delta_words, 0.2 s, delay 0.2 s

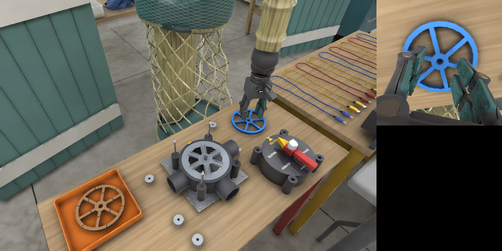R 241 591 657, 0 100 -1, -99 0 -14, 50. Camera 645, 0 71 70, 100 0 0

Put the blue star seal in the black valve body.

R left 4 down 16
